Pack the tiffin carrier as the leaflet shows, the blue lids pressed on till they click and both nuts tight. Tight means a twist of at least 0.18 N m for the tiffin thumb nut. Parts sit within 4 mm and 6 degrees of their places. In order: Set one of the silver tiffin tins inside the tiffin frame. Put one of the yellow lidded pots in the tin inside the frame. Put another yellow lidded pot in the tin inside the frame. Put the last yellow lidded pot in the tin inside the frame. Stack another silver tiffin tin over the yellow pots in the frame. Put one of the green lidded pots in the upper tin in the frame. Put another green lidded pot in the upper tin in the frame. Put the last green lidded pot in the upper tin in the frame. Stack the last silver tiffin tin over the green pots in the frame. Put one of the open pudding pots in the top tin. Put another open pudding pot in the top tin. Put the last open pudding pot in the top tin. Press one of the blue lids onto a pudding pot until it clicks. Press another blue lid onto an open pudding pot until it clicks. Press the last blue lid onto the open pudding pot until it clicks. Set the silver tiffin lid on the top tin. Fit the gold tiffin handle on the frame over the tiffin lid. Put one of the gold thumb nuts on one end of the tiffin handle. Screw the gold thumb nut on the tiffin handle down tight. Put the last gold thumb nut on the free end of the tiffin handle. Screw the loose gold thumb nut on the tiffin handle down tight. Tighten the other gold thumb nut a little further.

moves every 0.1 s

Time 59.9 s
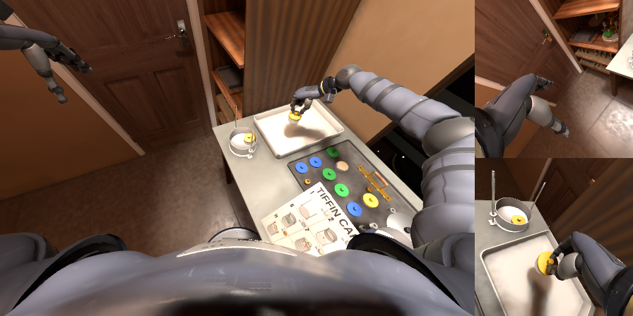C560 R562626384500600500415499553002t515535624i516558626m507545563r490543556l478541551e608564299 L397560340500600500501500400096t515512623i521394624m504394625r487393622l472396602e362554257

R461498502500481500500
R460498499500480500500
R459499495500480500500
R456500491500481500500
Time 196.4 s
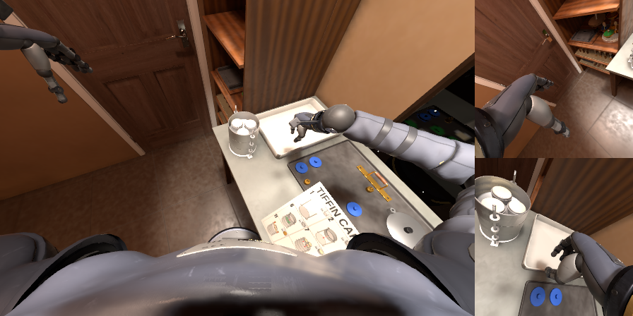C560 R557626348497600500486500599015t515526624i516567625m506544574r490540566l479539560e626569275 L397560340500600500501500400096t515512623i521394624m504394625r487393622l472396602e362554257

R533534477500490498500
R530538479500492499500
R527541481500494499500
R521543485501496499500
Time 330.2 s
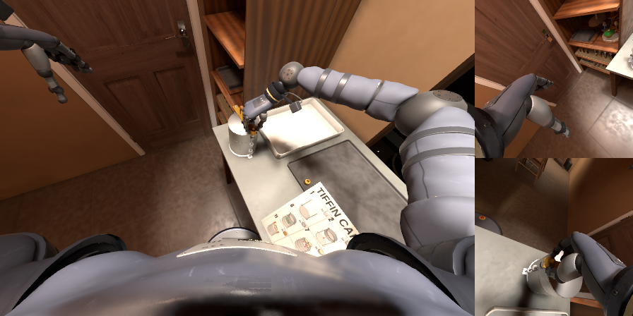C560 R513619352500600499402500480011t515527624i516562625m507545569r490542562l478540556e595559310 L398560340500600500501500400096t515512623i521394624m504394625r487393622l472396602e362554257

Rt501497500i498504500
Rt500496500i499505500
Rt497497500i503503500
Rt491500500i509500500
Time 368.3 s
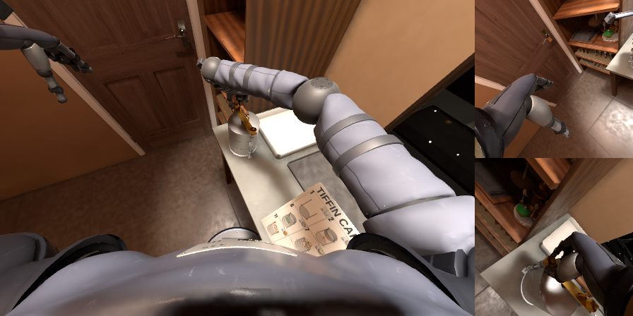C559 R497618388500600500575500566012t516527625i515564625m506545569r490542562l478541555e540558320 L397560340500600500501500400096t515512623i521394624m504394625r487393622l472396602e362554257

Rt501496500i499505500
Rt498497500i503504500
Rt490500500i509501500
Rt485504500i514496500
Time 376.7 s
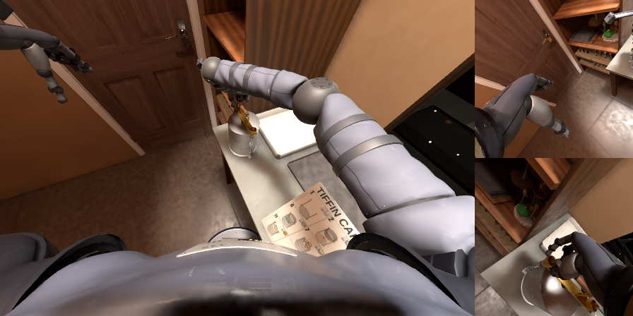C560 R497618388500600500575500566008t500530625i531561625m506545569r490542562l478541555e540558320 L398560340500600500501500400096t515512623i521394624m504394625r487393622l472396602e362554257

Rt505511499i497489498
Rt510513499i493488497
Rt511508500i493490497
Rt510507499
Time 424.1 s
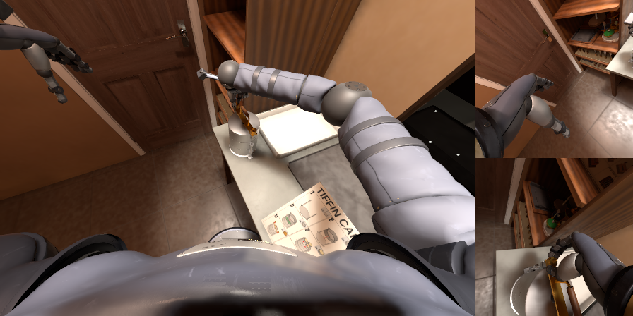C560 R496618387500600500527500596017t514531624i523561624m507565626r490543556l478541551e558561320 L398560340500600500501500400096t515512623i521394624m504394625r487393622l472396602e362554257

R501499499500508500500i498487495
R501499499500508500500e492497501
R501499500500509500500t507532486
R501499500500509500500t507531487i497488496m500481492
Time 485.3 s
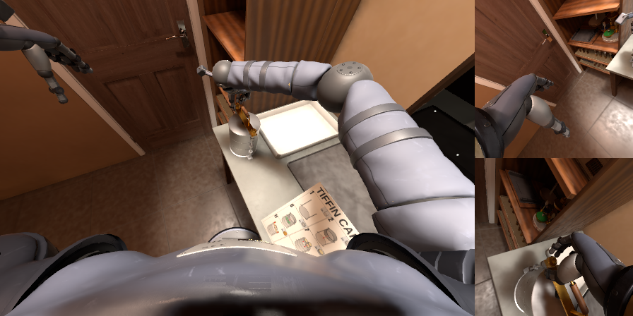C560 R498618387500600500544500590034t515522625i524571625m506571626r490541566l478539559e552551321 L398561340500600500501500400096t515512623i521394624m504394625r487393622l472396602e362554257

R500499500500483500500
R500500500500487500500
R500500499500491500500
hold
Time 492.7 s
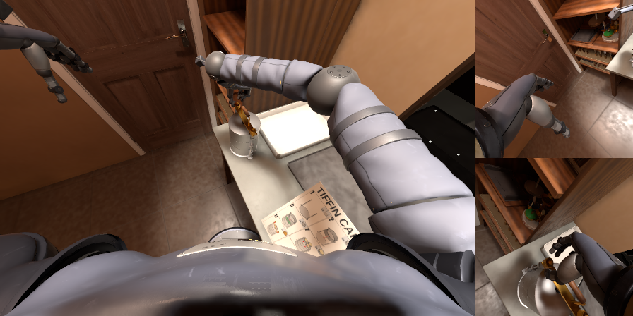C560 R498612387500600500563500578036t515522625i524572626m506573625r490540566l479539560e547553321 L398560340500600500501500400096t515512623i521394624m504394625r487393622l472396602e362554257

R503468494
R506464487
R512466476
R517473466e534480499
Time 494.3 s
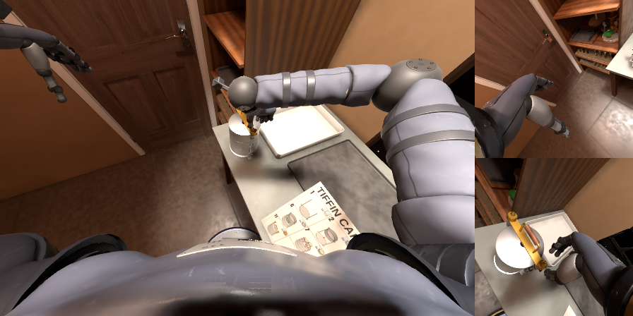C559 R515609351500600500562500578036t515522625i524572626m506573625r490540566l479539560e578548318 L398560340500600500501500400096t515512623i521394624m504394625r487393622l472396602e362554257

hold
hold
R499502500500497500500i500499500m500499500
R498504500500494500500
R499506499500493500500
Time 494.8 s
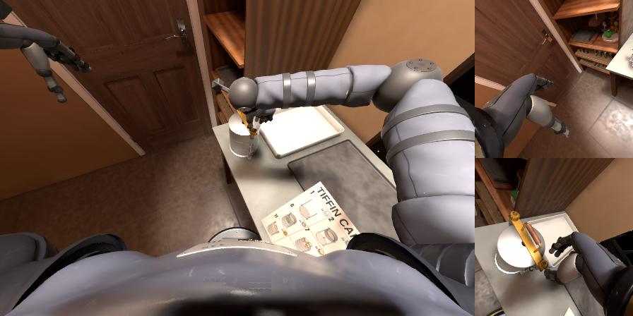C560 R515610351500600500560500580036t515522625i524572626m506572625r490540566l479539560e578549318 L398560340500600500501500400096t515512623i521394624m504394625r487393622l472396602e362554257

R499506499500493500500
R499506499500492500500
R498506499500492500500
R498506500500492500500
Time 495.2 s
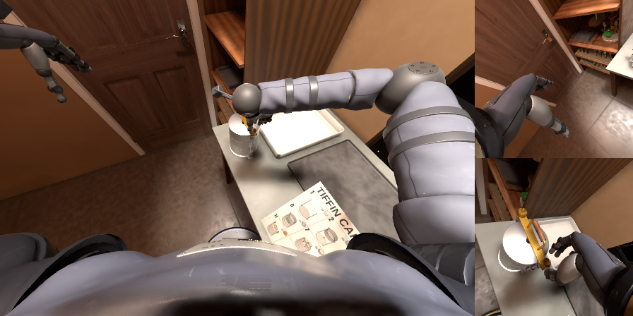C560 R514612351500600500550500587035t515522625i524572626m506572625r490540566l479539560e580549317 L397560340500600500501500400096t515512623i521394624m504394625r487393622l472396602e362554257

R498508500500493500500
R499511499500496500500
R500513499500498500500e499505500
R500509500e500502500
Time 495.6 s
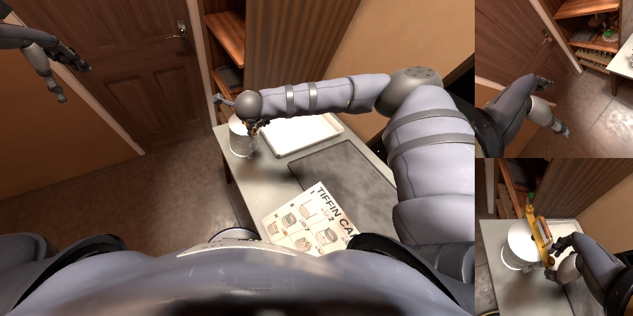C560 R514616351501600499544500590035t515522625i524572626m506572625r490540566l479539560e581551317 L397560340500600500501500400096t515512623i521394624m504394625r487393622l472396602e362554257

hold
hold
hold
Rt500509500i500490500m500492500
Rt500513500i500487500m500488500
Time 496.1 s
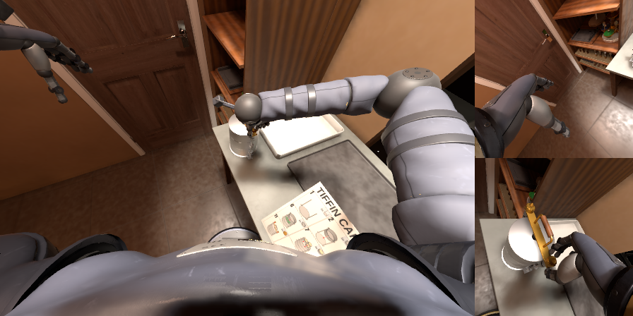C560 R513618351500600499543500590027t515526625i524567626m506568625r490540566l479539560e580552317 L398560340500600500501500400096t515512623i521394624m504394625r487393622l472396602e362554257

Rt500513500i500487500m500488500
Rt500505500i499498500m501500500
Rt501504498i499496498m500498498
R500501499t501510496i498494497m500496497r500500497l500500498
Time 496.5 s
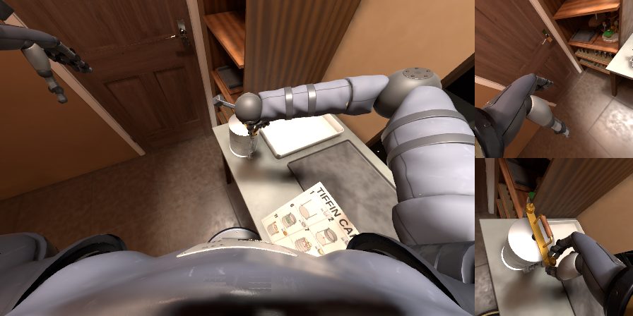C560 R514618351500600499543500590020t515530625i524563626m506565626r490540566l479539560e581552317 L397560340500600500501500400096t515512623i521394624m504394625r487393622l472396602e362554257

Rt501511496i499492497m500493497
Rt501509497i499493498m500495498r500500497l501500497
Rr500500497l501500497
Rr500500497
Rr500500497l500500498
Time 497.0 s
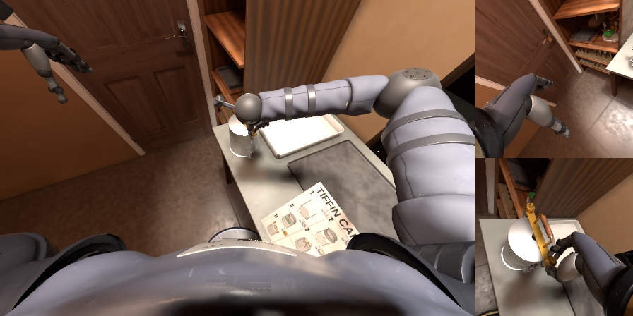C560 R514618351500600499543500590019t515530624i525563626m506565625r490540562l479539556e580552317 L397560340500600500501500400096t515512623i521394624m504394625r487393622l472396602e362554257

Rr500500497l500500498
hold
Rr500501497l500501498
hold
hold
Rr499501499l500501498
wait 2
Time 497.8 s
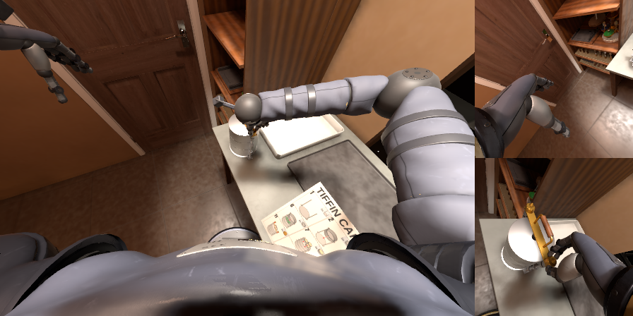C560 R514618351500600499543500590019t515530624i525563626m506565625r490541557l478541551e580552317 L398560340500600500501500400096t515512623i521394624m504394625r487393622l472396602e362554257

Rr500502499
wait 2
Rt501516495i498491497m500492497r500500501l500500501
Rt502525491i497486495m499488495
R500500499500503500500t503528489i497485494m499487494
R500500500500506500500r500501499
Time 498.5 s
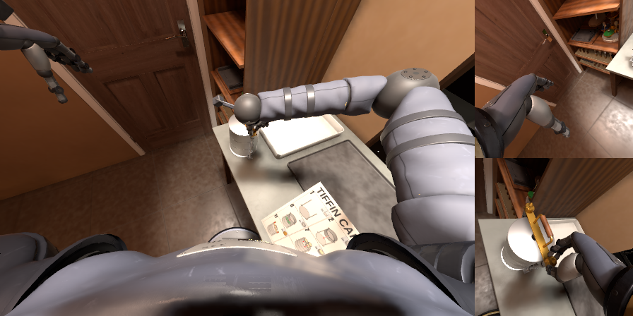C560 R513618351500600499546500589017t515531624i524562625m506564625r490542557l478541552e580552317 L398560340500600500501500400096t515512623i521394624m504394625r487393622l472396602e362554257

R500499500500508500500i497485495m500487495l500501499
R501499499500508500500
R501499499500508500500
R501500500500508500500
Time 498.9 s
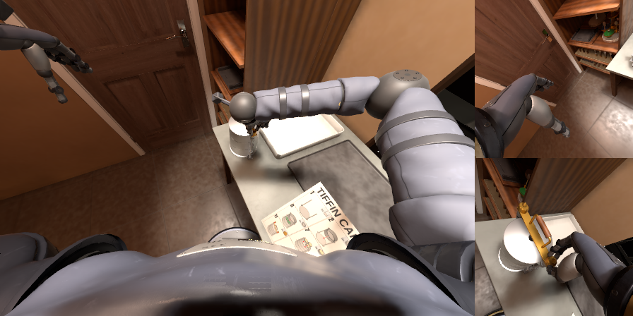C560 R513618351500600499556500583017t513531624i524562626m506564625r490543556l478542551e578553318 L398560340500600500501500400096t515512623i521394624m504394625r487393622l472396602e362554257

R500500500500508500500t505530487i497483493m499484493
R501499499500508500500t507534485i497482493m499483492
R501500499500508500500t508537482i496480492m499481491
R501500499500509500500t509537482e492499502
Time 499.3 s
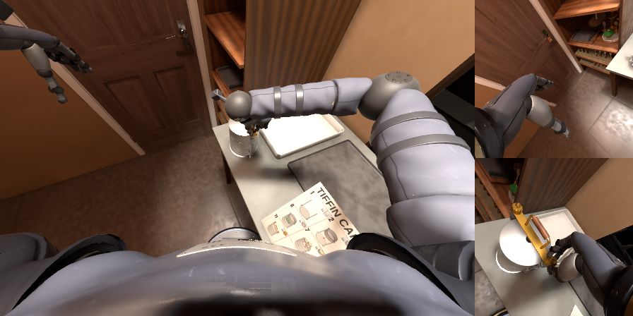C560 R513618351500600500565500576016t511532623i525560625m506564625r490543556l478542551e575555318 L398560340500600500501500400096t515512623i521394624m504394625r487393622l472396602e362554257

R501499499500509500500
R501499499500508500500t511537482e493495502
R501500499500508500500e493493502
R501499499500508500500
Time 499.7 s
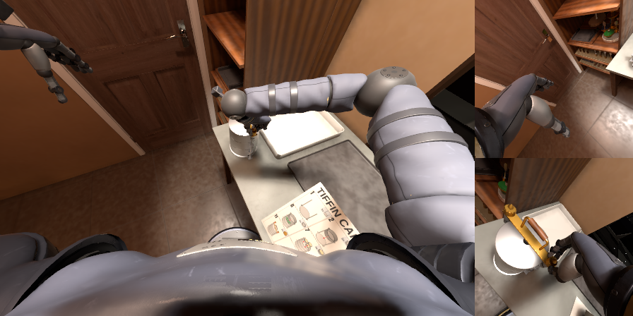C560 R513618351500600500573500568016t510532623i524560625m506564625r490543556l478542551e572553319 L398560340500600500501500400096t515512623i521394624m504394625r487393622l472396602e362554257

Re496496501
hold
Rt514537482
hold
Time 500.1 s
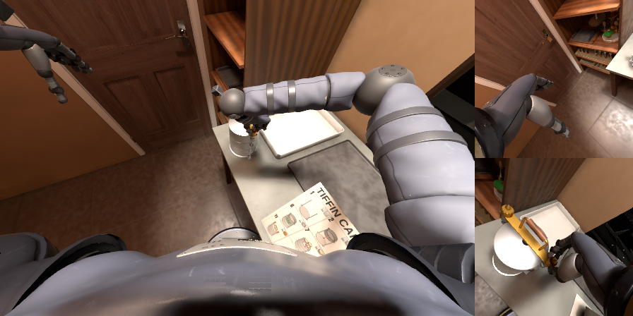C560 R513618351500600500575500566016t510532624i524560625m506564625r490543556l478542551e571552320 L398561340500600500501500400096t515512623i521394624m504394625r487393622l472396602e362554257

hold
Rt507520493i498490496m500490496
Rt499500500i500499500m500499500
Rt499499500i500501500m500501500
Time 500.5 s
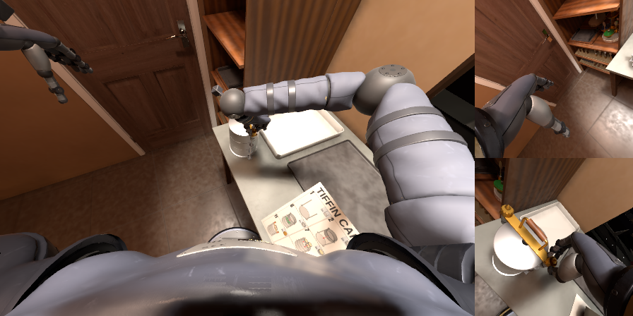C560 R513618351500600500575500566018t510530624i525561626m506565625r490543556l478542551e571552320 L398561340500600500501500400096t515512623i521394624m504394625r487393622l472396602e362554257

R501500499t500498500i499503500m500503500
Rt500497500i499504500m500503500
R501500499t502492500i500509500m500508500r500499502l500499501
Rt503492500i499510499m500506500r500498506l501498505
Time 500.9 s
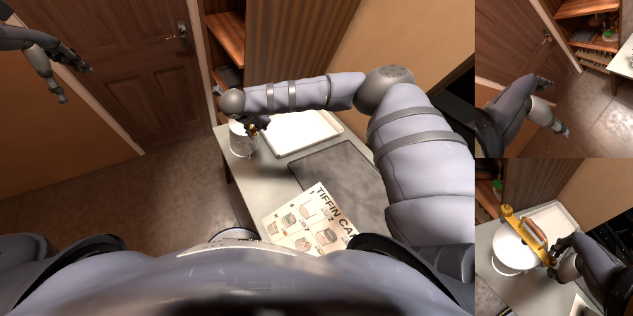C560 R514618351500600500575500566030t511525624i524568626m506571625r490543557l478542551e571552320 L398560340500600500501500400096t515512623i521394624m504394625r487393622l472396602e362554257

Rt504495501i499507500m500502500r500499504l500499503
Rt503499500i499502500r500497504l501498505
Rr500498504l500500503
Rt501501500r500499505
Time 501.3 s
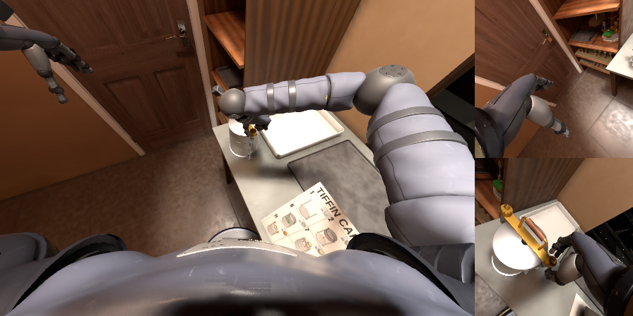C560 R514618351500600500575500566035t514522624i523572625m506571625r490540563l478540557e571552320 L398560340500600500501500400096t515512623i521394624m504394625r487393622l472396602e362554257

Rl500500502
hold
hold
Rl501500501
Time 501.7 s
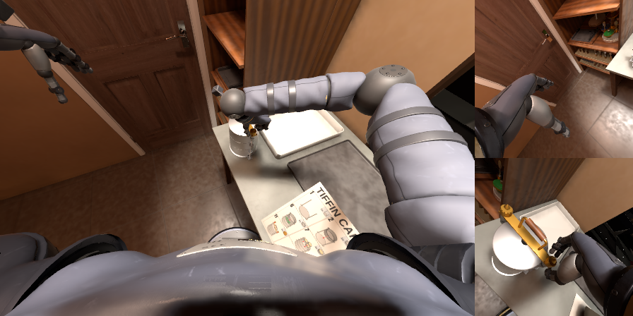C560 R513618351500600500575500566034t514522624i523572625m506571625r490540566l478540558e571552320 L398560340500600500501500400096t515512623i521394624m504394625r487393622l472396602e362554257

hold
hold
Rl500499501
hold
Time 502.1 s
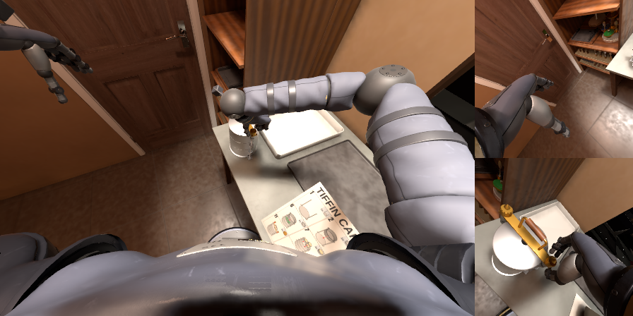C560 R513618351500600500575500566034t514522624i523572625m506571625r490540566l479539559e571552320 L398560340500600500501500400096t515512623i521394624m504394625r487393622l472396602e362554257

hold
hold
hold
hold
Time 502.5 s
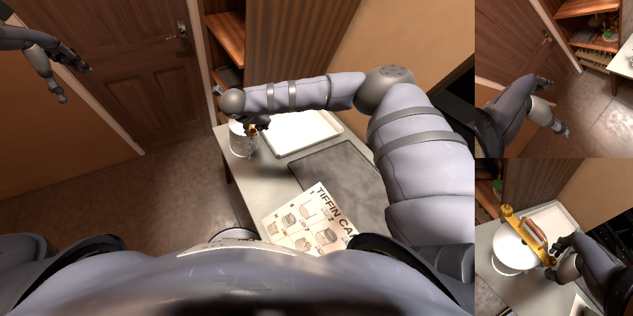C560 R513618351500600500575500566034t514522624i523572625m506571625r490540566l479539560e571552320 L398560340500600500501500400096t515512623i521394624m504394625r487393622l472396602e362554257

R500493500t501498500i500501500m501502500e498489501
R500484500t501497500i500502500m501503500e497479501
R500471500e499470499 Le500499499
R502463497e502463497
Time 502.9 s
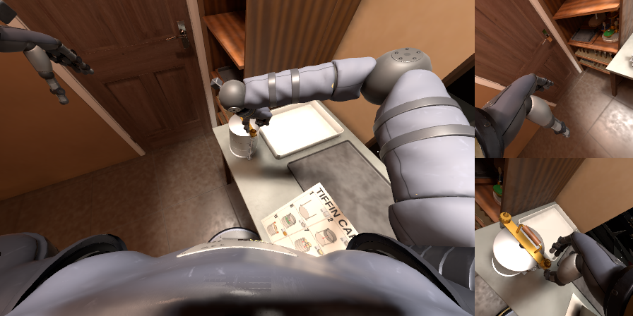C560 R513610351500600500575500566039t515520624i523574625m507574625r490540566l479539560e571544320 L398561340500600500501500400096t515512623i521394624m504394625r487393622l472396602e362554256

R511460488t500499500e512457492
R522461479e520455487
R531471470e526460483
R534482467e530471482
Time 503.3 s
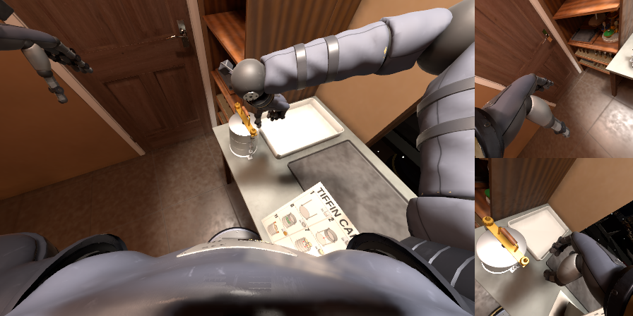C560 R523596341500600501575500566040t515519624i523574625m507574625r490540566l479539560e578526315 L398560340500600500501500400096t515512623i521394624m504394625r487393622l472396602e362554257

R528490472e526485485
R519494481
R510497491
R503499497
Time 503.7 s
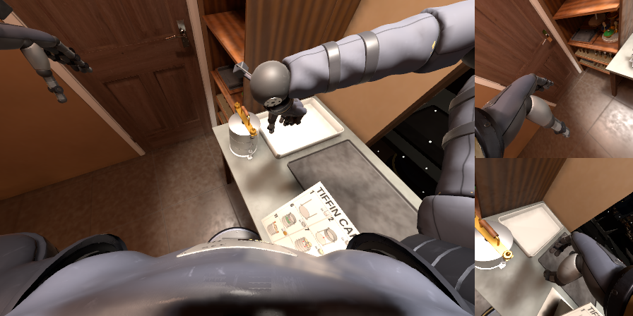C560 R530593334500600500575500566040t515519624i523574625m507574625r490540566l479539560e587522310 L397560340500600500501500400096t515512623i521394624m504394625r487393622l472396602e362554257

hold
hold
hold
hold
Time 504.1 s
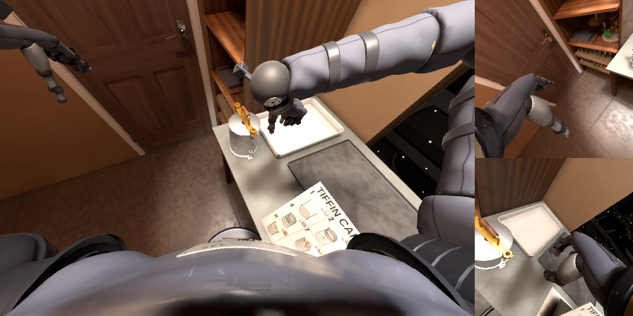C559 R530593334500600500575500566040t515519624i523574625m507574625r490540566l479539560e587522310 L398560340500600500501500400096t515512623i521394624m504394625r487393622l472396602e362554257

hold
hold
hold
hold
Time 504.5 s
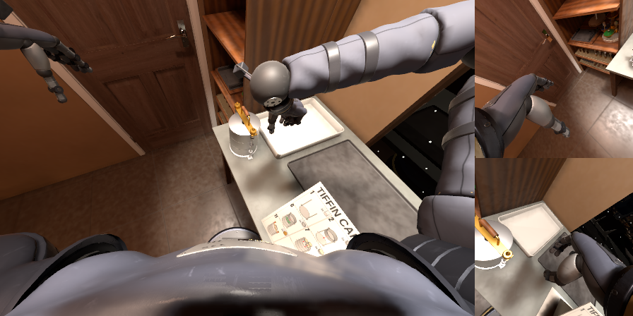C560 R530593334500600500575500566040t515519624i523574625m507574625r490540566l479539560e587522310 L398560340500600500501500400096t515512623i521394624m504394625r487393622l472396602e362554257

hold
hold
hold
hold
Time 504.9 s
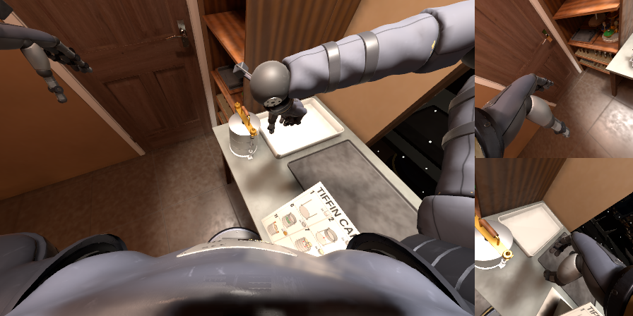C560 R530593334500600500575500566040t515519624i523574625m507574625r490540566l479539560e587522310 L398560340500600500501500400096t515512623i521394624m504394625r487393622l472396602e362554257

done
